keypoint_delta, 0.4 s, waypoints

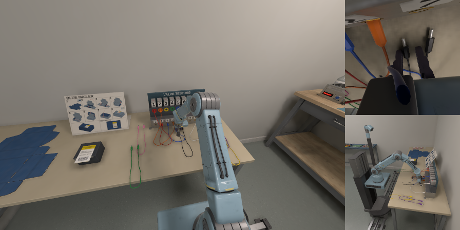R 37 658 664, -6 97 25, 98 0 22, 26. Base. Camera 672, 0 61 79, 100 0 0

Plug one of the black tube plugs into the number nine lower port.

R500500500524500505476500495 B500500500
